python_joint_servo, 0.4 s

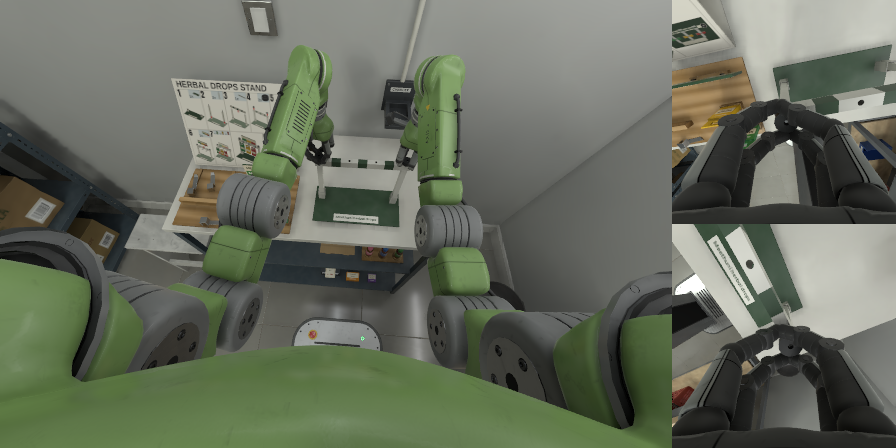R joints -3 17 55 44 112 157 140, 592 -167 225, 0 0 -100, 91 -42 0, 0, tips 17 -8 148, 18 0 144, -18 7 147, -18 0 144. L joints -11 19 72 15 131 133 -140, 598 95 225, 0 0 -100, -22 -98 0, 0, tips 20 -2 142, 18 -9 147, -18 1 143, -18 9 147. Torso joints 807. Base. Head 4 63. Camera 97 5 793, 44 3 -90, 7 -100 0
right.servo_j([-0.060, 0.300, 0.964, 0.762, 1.952, 2.744, 2.449])
right.gripper.move(0.000)
right.move_thumb(0.017, -0.008, 0.148)
right.move_index(0.018, 0.000, 0.144)
right.move_middle(-0.018, 0.007, 0.147)
right.move_ring(-0.018, 0.000, 0.144)
left.servo_j([-0.196, 0.326, 1.255, 0.261, 2.288, 2.325, -2.451])
left.gripper.move(0.000)
left.move_thumb(0.020, -0.002, 0.142)
left.move_index(0.018, -0.009, 0.147)
left.move_middle(-0.018, 0.001, 0.143)
left.move_ring(-0.018, 0.009, 0.147)
torso.move(0.807)
base.move(0.000, 0.000, 0.000)
head.move(0.073, 1.108)

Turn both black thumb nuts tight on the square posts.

right.servo_j([-0.055, 0.320, 0.913, 0.807, 1.928, 2.774, 2.825])
right.move_thumb(0.019, 0.014, 0.136)
right.move_index(0.018, -0.018, 0.133)
right.move_middle(-0.018, -0.018, 0.133)
right.move_ring(-0.018, 0.017, 0.134)
left.servo_j([-0.199, 0.336, 1.249, 0.252, 2.291, 2.317, -2.851])
left.move_thumb(0.018, -0.010, 0.138)
left.move_index(0.018, 0.018, 0.132)
left.move_middle(-0.018, 0.018, 0.133)
left.move_ring(-0.018, -0.019, 0.132)
torso.move(0.805)
